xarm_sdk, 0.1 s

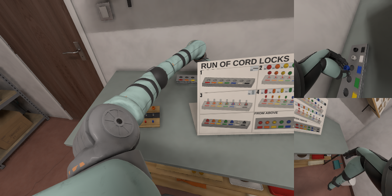R 429 -186 278, 0 0 -100, 100 0 0, 81, tips 13 -10 103, 18 89 104, 3 90 105. L 666 521 62, 0 -1 -100, -98 -18 1, 13, tips 12 -27 105, 21 -52 106, 6 -52 105. Base. Head 62 39. Camera 110 77 514, 26 69 -68, 88 -46 -13
right.set_servo_cartesian([429.0, -185.5, 277.8, -179.9, 0.1, 90.0])
right.set_gripper_position(850)
right.move_thumb(12.6, -10.4, 103.3)
right.move_index(17.8, 89.0, 104.3)
right.move_middle(3.4, 89.6, 105.3)
left.set_servo_cartesian([666.3, 521.4, 62.0, 179.7, -0.7, -79.9])
left.set_gripper_position(133)
left.move_thumb(11.9, -26.5, 104.7)
left.move_index(20.9, -51.8, 105.6)
left.move_middle(5.6, -51.7, 105.4)
base.move(0.0, 0.0, 0.0)
head.move(62.5, 39.4)

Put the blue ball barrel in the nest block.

right.set_servo_cartesian([428.9, -185.8, 277.8, -179.9, 0.1, 90.0])
right.move_thumb(12.6, -10.3, 103.3)
left.set_servo_cartesian([678.4, 519.5, 52.9, 180.3, 0.0, -76.4])
left.set_gripper_position(0)
left.move_thumb(13.1, -29.3, 104.1)
left.move_index(20.3, -49.2, 105.0)
left.move_middle(5.6, -51.6, 105.4)
head.move(62.4, 39.4)
